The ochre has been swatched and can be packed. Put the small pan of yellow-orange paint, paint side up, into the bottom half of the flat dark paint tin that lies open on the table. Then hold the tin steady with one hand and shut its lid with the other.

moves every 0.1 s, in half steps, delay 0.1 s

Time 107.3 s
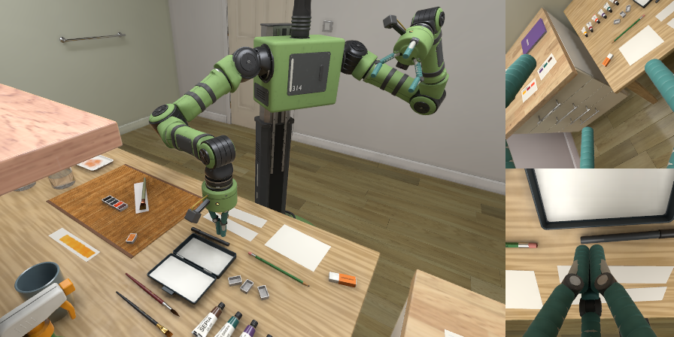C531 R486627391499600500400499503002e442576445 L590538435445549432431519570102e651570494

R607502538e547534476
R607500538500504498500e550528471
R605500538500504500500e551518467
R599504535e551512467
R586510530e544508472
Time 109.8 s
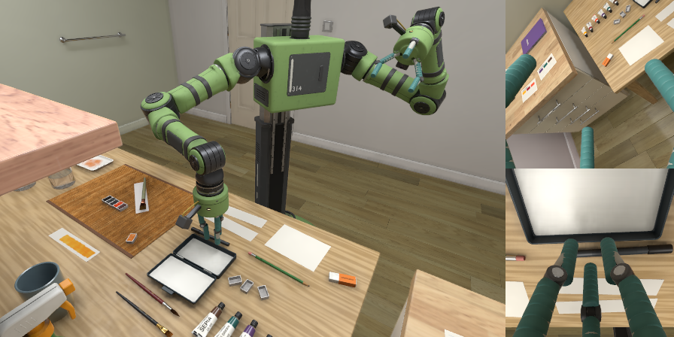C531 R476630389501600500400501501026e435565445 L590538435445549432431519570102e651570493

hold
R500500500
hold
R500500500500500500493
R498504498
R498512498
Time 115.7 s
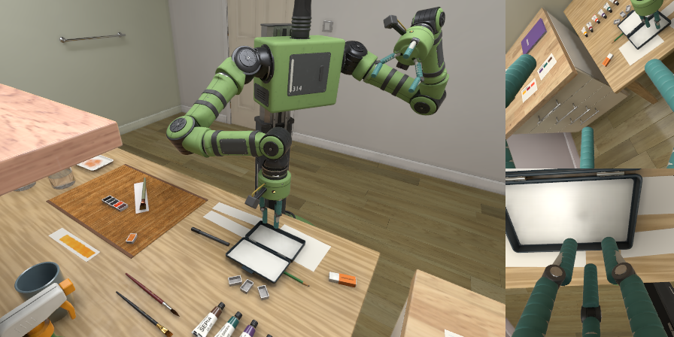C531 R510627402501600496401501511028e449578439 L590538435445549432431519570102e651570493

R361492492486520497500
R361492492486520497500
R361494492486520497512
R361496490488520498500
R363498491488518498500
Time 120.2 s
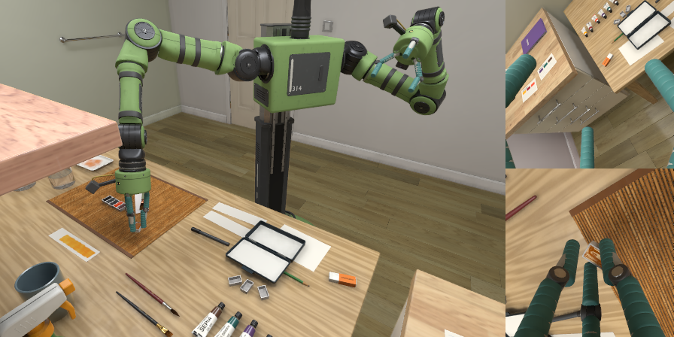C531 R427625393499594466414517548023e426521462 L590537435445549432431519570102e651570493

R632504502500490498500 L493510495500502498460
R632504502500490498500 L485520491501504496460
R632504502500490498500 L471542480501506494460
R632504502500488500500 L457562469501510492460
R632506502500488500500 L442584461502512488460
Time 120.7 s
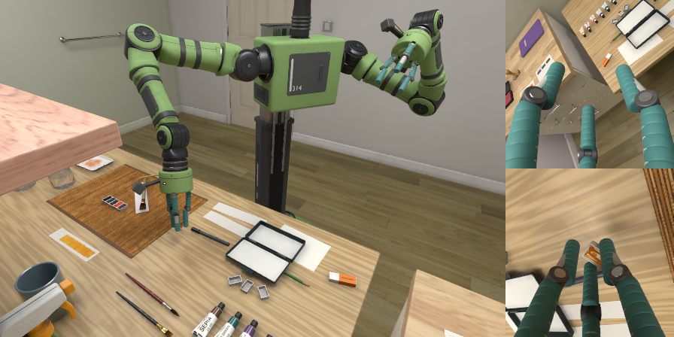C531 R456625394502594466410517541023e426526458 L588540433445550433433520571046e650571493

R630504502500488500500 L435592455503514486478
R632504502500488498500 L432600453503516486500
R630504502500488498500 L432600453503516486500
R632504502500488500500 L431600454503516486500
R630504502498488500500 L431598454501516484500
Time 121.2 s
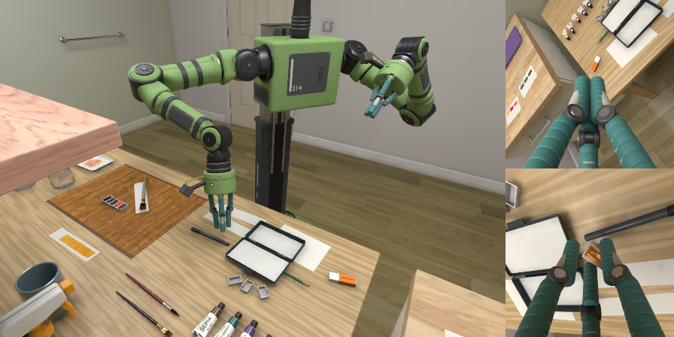C531 R487626395506594467407517532023e429558451 L573562422443558441444525579002e640581488

R622504503498488500500 L435592457501514486500e451532479
R607504504500490500500 L442584461502512488500e453528479
R581502503500492500500 L457564469502510490500
R557502503 L471544480
R528502501 L486522489
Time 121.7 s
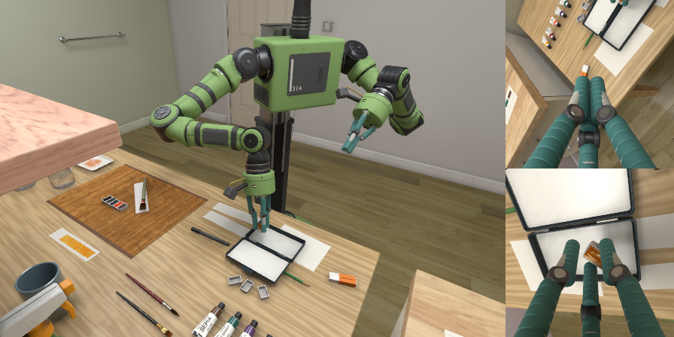C531 R511627395508594467405517525023e443578444 L560581414443564448455528584002e631586484

L494508497500502498500
R502500502
hold
L500500500
R500502500
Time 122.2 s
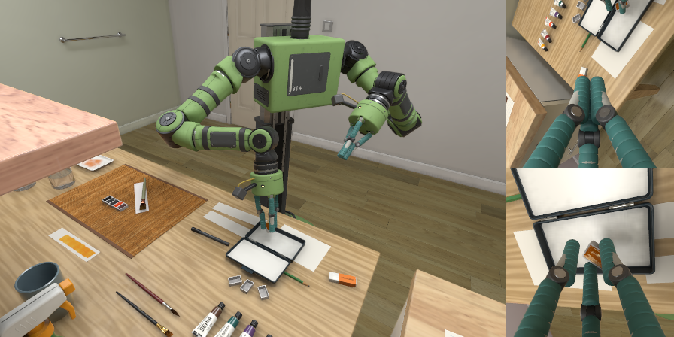C531 R513627396509594467405517524023e445579443 L559582413444565449456529585002e631586484

R500508500
R500518500
R500532500
R502540500
R500538500
R500528500
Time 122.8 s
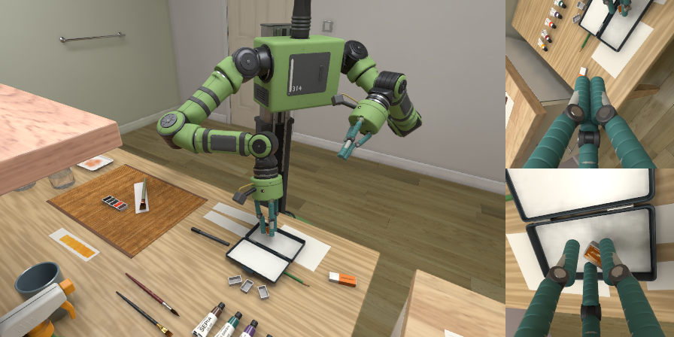C531 R513631396509594467405517524023e445580444 L559582413444565449456529585002e631586484

R500516500
R500506500500500500510
hold
hold
hold
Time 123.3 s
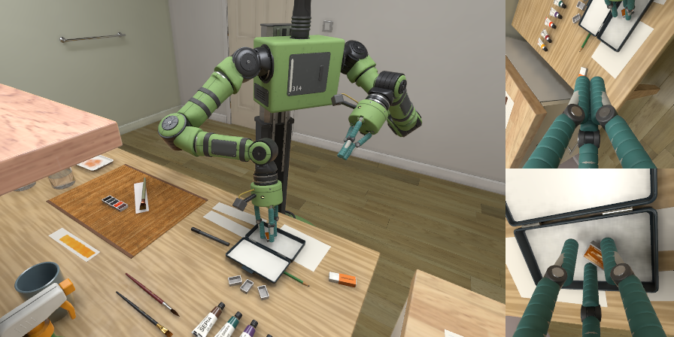C531 R513635396509594467405517524033e445582445 L559582413444565449456529585002e631586484

hold
hold
R500488500 L493510497
R498472500500500500503 L485522491500502498500
R491448496498496500503 L469544480501506494500
R479436492498490502500 L457562469502510490500
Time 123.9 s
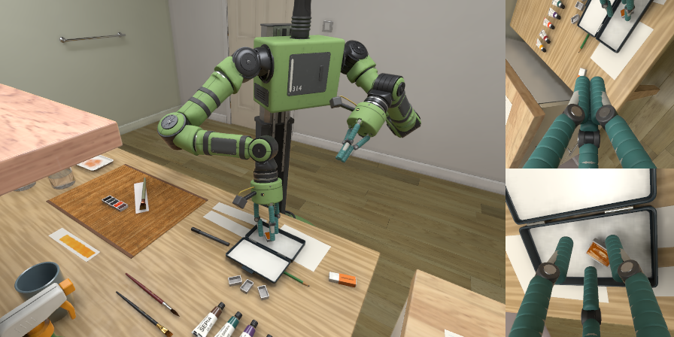C531 R513631396509594467405518524036e444580444 L557586412444565450457529586002e629587483

R455448481494478501500 L442582461502514488500
R435472469489466502500 L435594455503516486500
R418494462487458502500 L432600453501516486500
R414502459486456501500 L430600452501516484500
R414502459486456501500 L432598453501516486500
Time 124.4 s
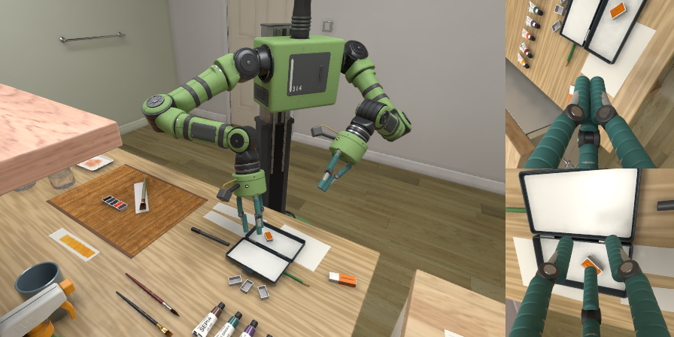C531 R501625390515592463402517503036e435568447 L545603403445571457469531590002e620588478

R416502460484456501500 L436596453501514486500
R416502460486458501500 L443590459500512490500
R420506460486460501500 L450582464500508492500
R439522466487468502500 L459574472
R462540473489476502500 L466568477
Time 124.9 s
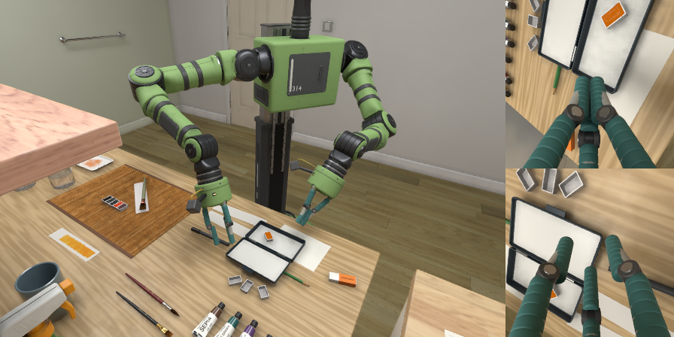C531 R482626381527587460406514468036e426548454 L531624393447576463481532593002e602587471

R487548483 L475558481
R498542489 L480548486
R503526496 L487536492
L493530495
L496524497
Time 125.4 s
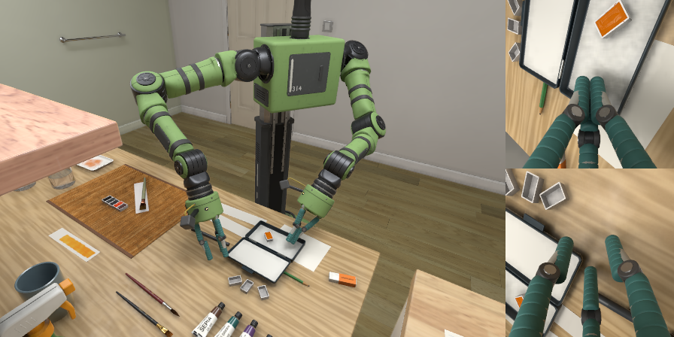C531 R480634379529587459408513462036e427554453 L527635390448576462481533593002e595588470

L496522497
hold
L498508500
L502508500502500498500
hold
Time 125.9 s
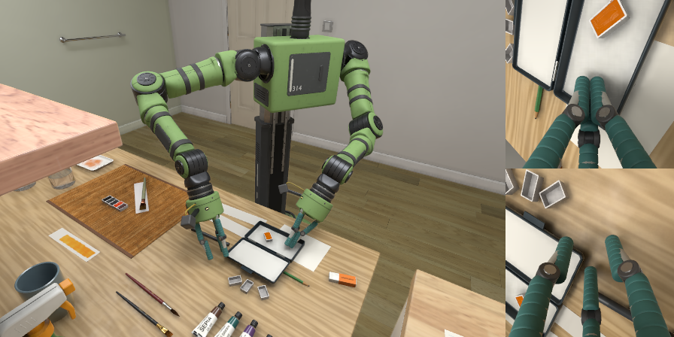C531 R481634379529587459408513462036e427554453 L526637390447576462481533592002e594588471

hold
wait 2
R501506494
R504512491
R508512487
R510506490
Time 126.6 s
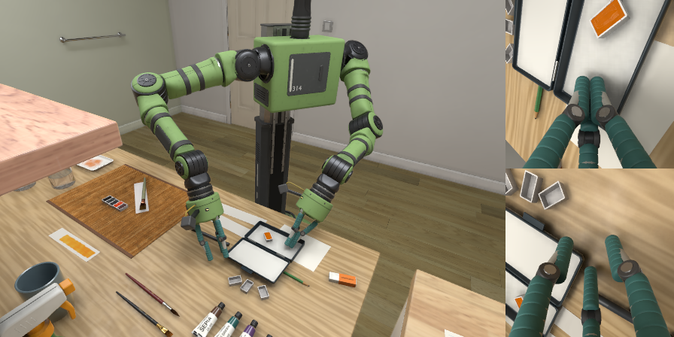C531 R481635378529587459408513462036e428556453 L526637390447576462481533593002e594588470

R508498491
R505490497
R504482499
R502478498
R502480498
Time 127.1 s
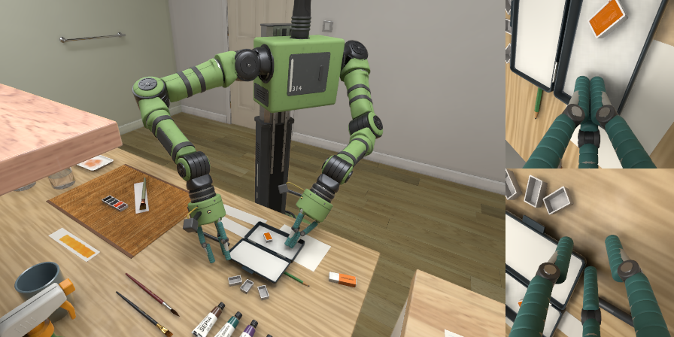C531 R482634377529587459408513462036e428557452 L526637390447576462481533593002e594588470

R502482500
hold
hold
hold
hold
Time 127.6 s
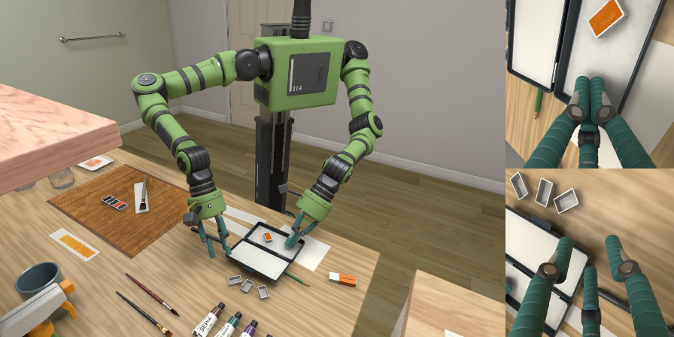C531 R482630377529587459408513463036e428555453 L526637390447576462481533593002e594588470

hold
hold
R500502498
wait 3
R498504498498498498500 L502510500
R496508497495498495500 L502512500
R494516497489496492500 L502514502
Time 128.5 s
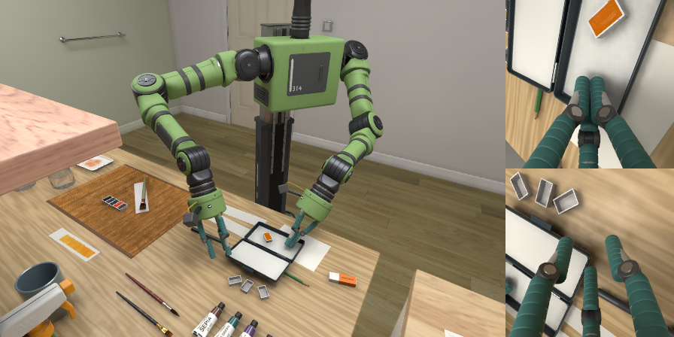C531 R483630377530586459409513462036e428555453 L526637390447576463481532593002e593588470

R493520497486496489500
R494522497486496489500
R497518495487496492500
R503514493491498494500 L502514500
R508506491
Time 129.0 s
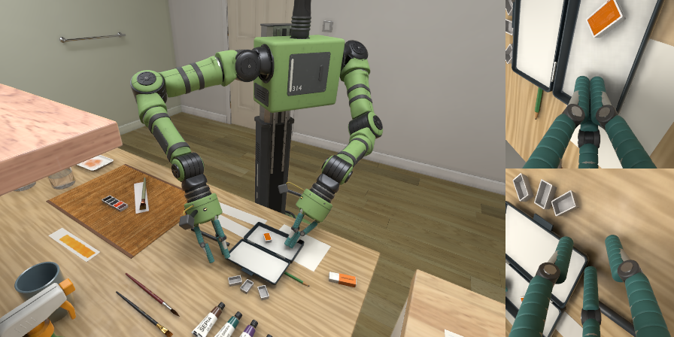C531 R482634376537580452411516458036e427554454 L526637390447576462481533593002e594588470

R509496494
R507488495
R505482497
R504478499
R506478501
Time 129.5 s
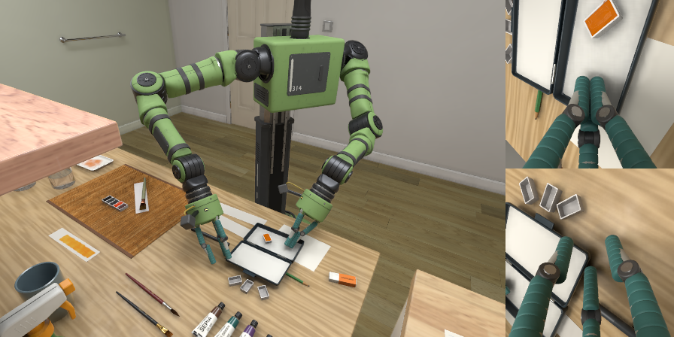C531 R483632376537579451411515458036e427553454 L526637390447576462481533592002e594588470

R504482501
R502490500
hold
hold
hold
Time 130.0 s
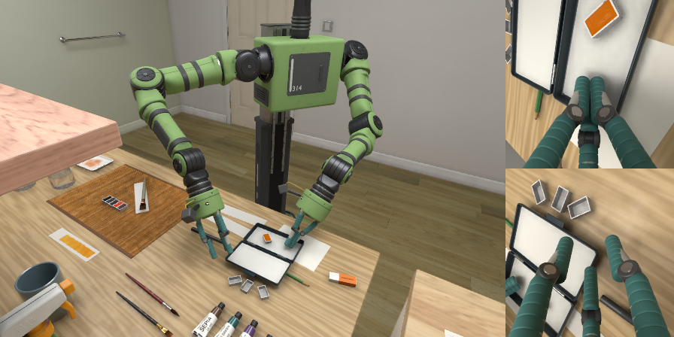C531 R484629376537579451411516458036e426551454 L526637390447576462481533592002e594588470

R500502498502496500500
R500504498504490501500
R500506498504480499500
R502510498506470499500
R503510496506462499500
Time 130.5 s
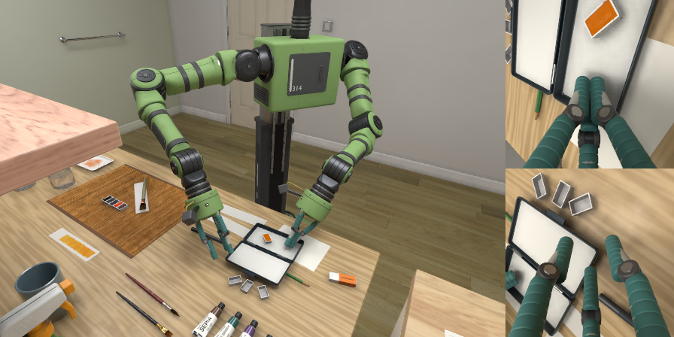C531 R484630376541580455414517452036e427552454 L526637390447576462481533592002e594588470

R505510497506458499500
R504512499507454497500
R504510499507454497500
R504512501509454498500
R504512499509454498500
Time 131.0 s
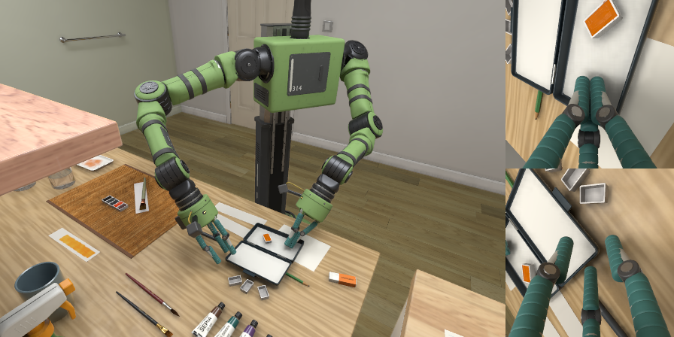C531 R484632376554581477436521426036e431562451 L526637390447576462481533592002e594588470

R504512501508454500500
R504512501506456499500
R504510501506460499500
R506512501506468499500
R510512500504480499500
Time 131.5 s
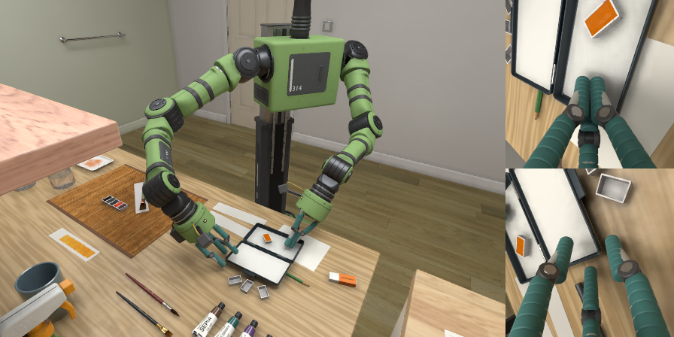C531 R485634377559581497460526412036e438570445 L526637390447576462481533592002e594588470

R514514501502490500500
R516512501
R514508501
R510502500495500503500
R506496501491502504500
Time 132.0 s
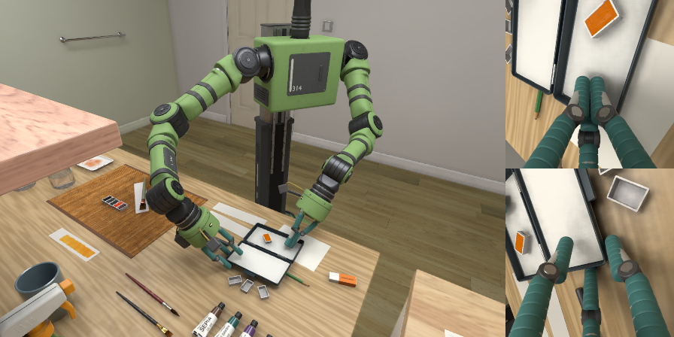C531 R488636377558581502466526409036e442573442 L526637390447576462481533593002e594588470

R504490501482500509497
R506482503475500514508
R507478503468500518500
R509476506463500522500
R509478508463500522500
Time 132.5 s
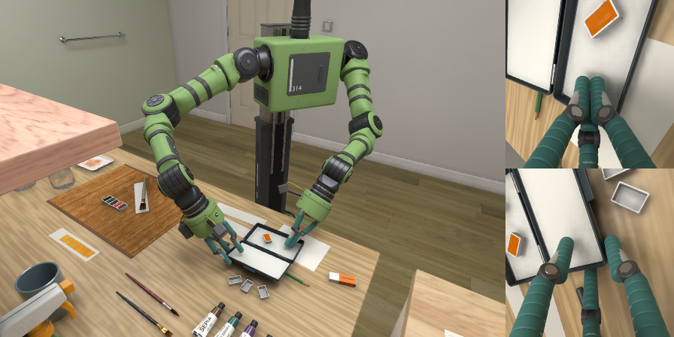C531 R489632378548586485464504407035e434565448 L526637390447576462481533593002e594588470

R511478508466500518500
R509484508475500514500
R509490506482498509500
R507496503
hold
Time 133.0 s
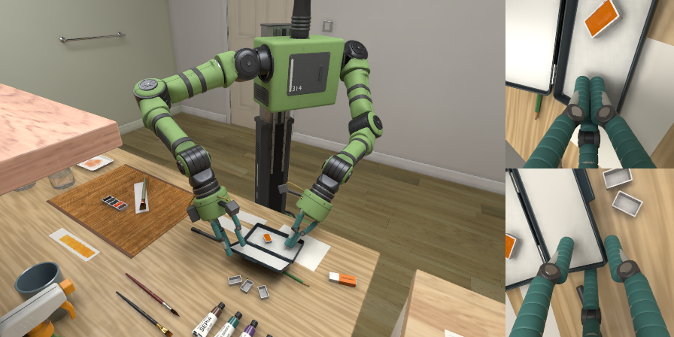C531 R489629379539587469465482408035e429557451 L526637390447576462481533593002e594588470

R504502501500500498500
R504502499
hold
R502502498
R496498497503502496500
R489494494503506494500
R480488486506516491500
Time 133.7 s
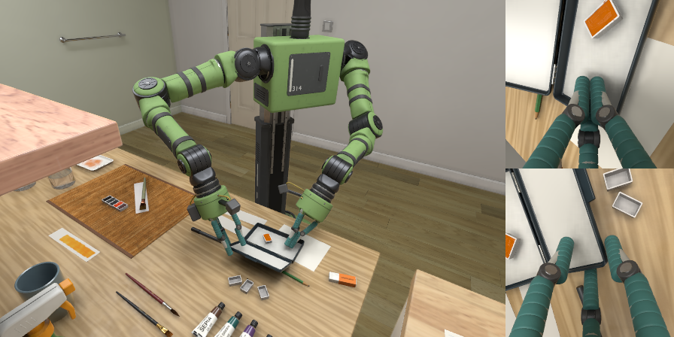C531 R489628379539586469465483408035e429557451 L526637390447576462481533592002e594588470

R475486481508526487500
R474484477512534482500
R476486475514538480500
R482494478514540480500
R491506484514540480500
